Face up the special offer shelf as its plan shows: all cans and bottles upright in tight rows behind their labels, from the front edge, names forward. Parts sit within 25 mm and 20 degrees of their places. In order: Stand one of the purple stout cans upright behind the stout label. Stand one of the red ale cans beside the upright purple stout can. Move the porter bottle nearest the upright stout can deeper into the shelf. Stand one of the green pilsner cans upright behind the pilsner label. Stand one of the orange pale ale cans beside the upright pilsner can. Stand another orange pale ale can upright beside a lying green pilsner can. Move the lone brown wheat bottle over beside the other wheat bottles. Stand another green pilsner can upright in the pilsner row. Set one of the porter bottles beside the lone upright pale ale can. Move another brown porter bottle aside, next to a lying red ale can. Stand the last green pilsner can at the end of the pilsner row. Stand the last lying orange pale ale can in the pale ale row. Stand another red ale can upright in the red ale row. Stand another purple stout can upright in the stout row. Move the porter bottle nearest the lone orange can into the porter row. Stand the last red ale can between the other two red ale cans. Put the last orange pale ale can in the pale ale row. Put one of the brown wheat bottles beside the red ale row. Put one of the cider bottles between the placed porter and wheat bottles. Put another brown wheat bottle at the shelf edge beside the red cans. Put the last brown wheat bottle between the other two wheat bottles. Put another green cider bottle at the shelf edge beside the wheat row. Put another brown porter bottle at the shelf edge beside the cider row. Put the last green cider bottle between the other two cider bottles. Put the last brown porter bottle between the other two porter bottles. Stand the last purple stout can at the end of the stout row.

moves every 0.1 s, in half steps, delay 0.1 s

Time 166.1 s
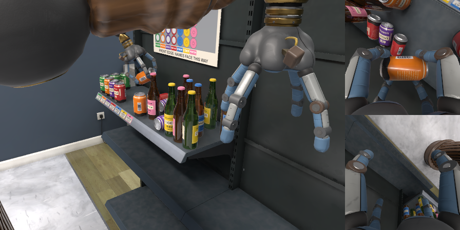C522 R547550367500600500444500583195t500390679i609500679m500609679r391500679e469499300 L465585601551585492416548473091t500560679i559502678m498450678r448499678e330496602

L476498479549546475500i489491497m507512496r513507496e453504494
L477500480548542476500e458506494
L477500480549540481500e460514495
L476500479550538483500
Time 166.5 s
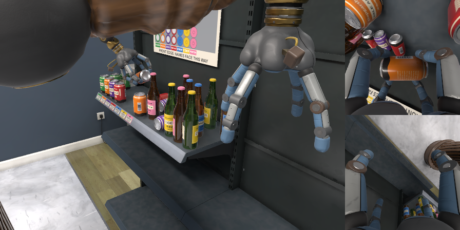C522 R547550367500600500444500583195t500390679i609500679m500609679r391500679e469500300 L461585597566575503427563525091t500560679i559501678m498450678r449499678e317497601

L477498480552534484500
L477500480554532485500i489490498m508512497r513508496
L479500480556532485500
L479500480557530488500
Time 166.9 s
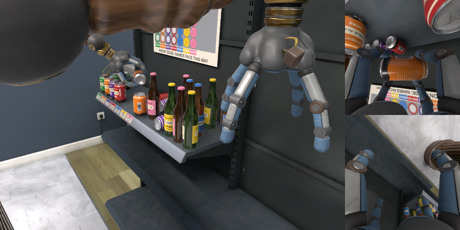C522 R547550367500600500444500583195t500390679i609500679m500609679r391500679e469499300 L457584593576564512446551567091t500560679i559501678m498450678r449499678e306506599

L479500480561528489500
L477500480565526491500r512509497
L478500478567524491500
L477500480566522493500
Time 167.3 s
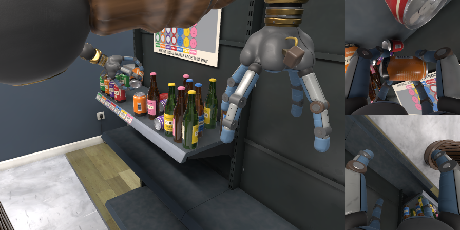C522 R547550367500600500444500583195t500390679i609500679m500609679r391500679e469499300 L453584589584549522467513594091t500560679i559501678m498449678r449499678e296520594

L479500480565518495500
L479502480563514496500
L481508483558512499500
L482520483555510500500
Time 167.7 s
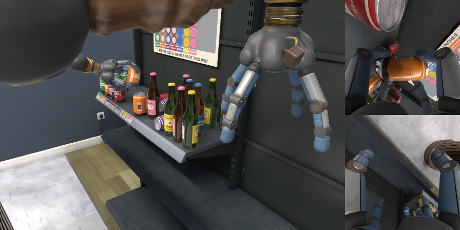C522 R547550367500600500444500583195t500390679i609500679m500609679r391500679e469499300 L449585585589533531480466592091t500560679i559501678m498449678r449498678e289533588

L486548487549506500500
L487570489540504499500e493586459
L489574490530504500500e495580460
L493566491519502500500t499491498m509513497r512510496e497564465
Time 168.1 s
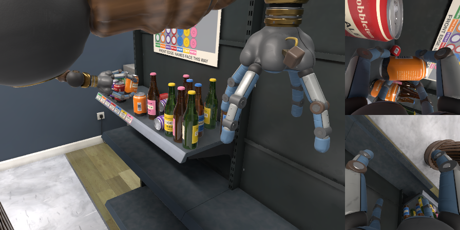C522 R547550367500600500444500583195t500390679i609500679m500609679r391500679e469499300 L447597582591522536485436576091t500560679i559501678m498449678r449498678e286548580

L495540496511500499500e502538477
L496516499e503514492
hold
L496498501500500500500
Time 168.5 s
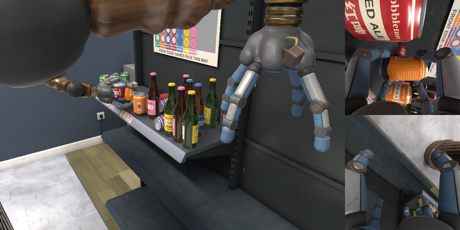C522 R547550367500600500444500583195t500390679i609500679m500609679r391500679e469499300 L446604581591519537485431571091t500560678i560501678m498449679r449498678e285558575

hold
hold
L496508499
L495518496
L495522496
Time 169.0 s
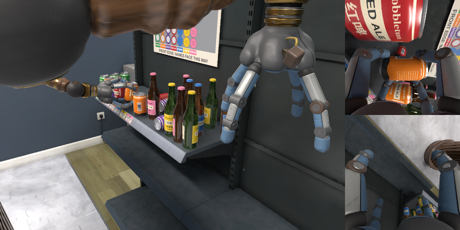C522 R547550367500600500444500583195t500390679i609500679m500609679r391500679e469499300 L446605581591519537485431571091t500560678i560501678m498449679r449498678e285558574

L495522496t499494498i491496498m504510497r509507497
L495512496t500498499i497498499m502503499r503503499
L496502499t500501500i501500500m500499500r499500500
Lt500501500
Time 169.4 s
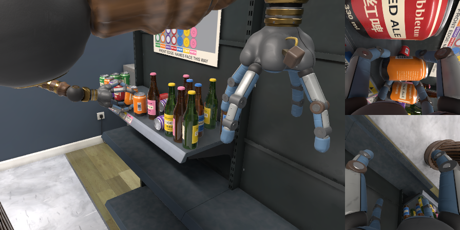C522 R547550367500600500444500583195t500390679i609500679m500609679r391500679e469499300 L446610580591519538485431571092t500560678i560502678m498449679r449498678e285562572

Li501499500
L497496501t500501500i502499500m500499500r499502500
L497494501500500500500t500505500i505499500m501495500r494502500
L496492501498500506500t500506500i506498500m501488499r487503500
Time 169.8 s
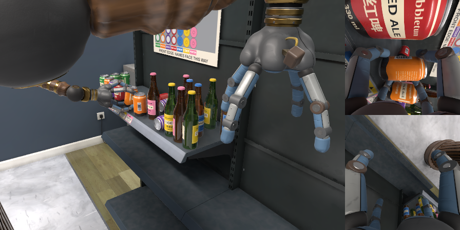C522 R547550367500600500444500583195t500390679i609500679m500609679r391500679e469499300 L446609580591519538485431571095t500562678i561502678m498447679r447497678e285561572

L496490501494500513500t500503501i504499501m502489500r490502501
L497488501491500520500t500499500i500499500m501494500
L497488501488500528500t500497500i498500500
L497486501486500535500t500498500
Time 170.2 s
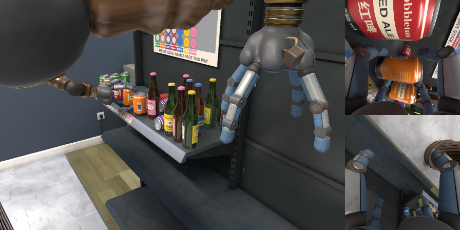C522 R547550367500600500444500583195t500390679i609500679m500609679r391500679e469499300 L445608580589529537492433573110t500566679i566500679m500436679r436500679e289551581

L498486499484500539500
L498484499484500539500i499500500
L498484499484500539500e587362547
Re502500505 L498484499484500541500e589370531
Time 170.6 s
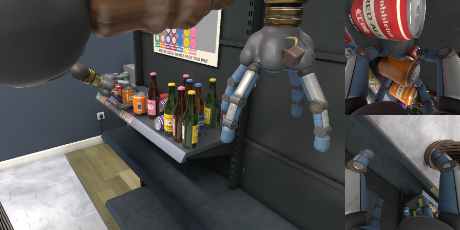C522 R547550367500600500444500583195t500390679i609500679m500609679r391500679e469499300 L445606580577555532509442581108t500564679i564500679m500436679r436500679e306521597

L498486499484500541500
L497486501484500539500t500497500i497500500m500503500r503500500
L499486502485500537500t500492500i492500500m500508500r509500500
L499486502485502537500t500488500i488500500m500512500r512500500
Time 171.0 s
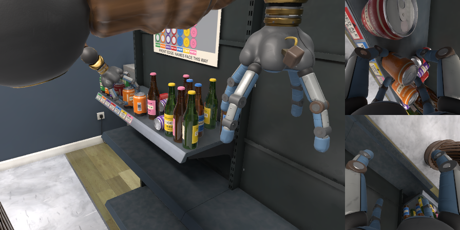C522 R547550367500600500444500583195t500390679i609500679m500609679r391500679e469499300 L444604580557579524524456587107t500563679i564500679m500437679r436500679e325492602

L499486502486500535500t500488500i488500500m500512500r513500500
L501486503486498533500t500498500i497500500m500503500r503500500e605396460
L501488503487496531500t500495499i492500498m500508498r508500498e581436469
L501488504487494531500t500497500i496500500m500503500r503500500e552478484
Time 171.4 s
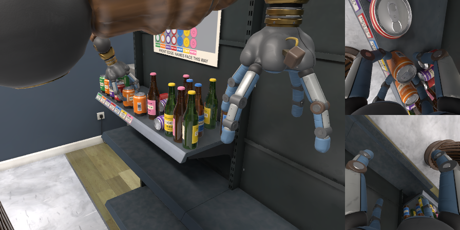C522 R547550367500600500444500583195t500390679i609500679m500609679r391500679e469499300 L444602580535593515533473591083t500551679i552500679m500448679r449500679e348465596

L499490504485492531500t500495499i494500499m500506499r506500498e527520503
L497492501484488528500t500499501i500500501m500500501r500500501e514546513
L497494503487484525500t500498500i497500500m500503500r504500500e511554517
L499496504489478519500t500501501i501500501m500499501r498500501e509554516
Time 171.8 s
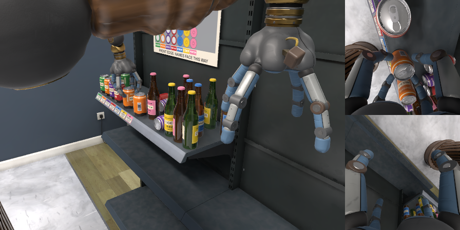C522 R547550367500600500444500583195t500390679i609500679m500609679r391500679e469499300 L443600580513599506531490595075t500547678i547500678m500453678r453500678e354466595

L499496502491474514500t500501500
L497498501495466509500
L496498499497458503500
L496500499499448502500e501516504
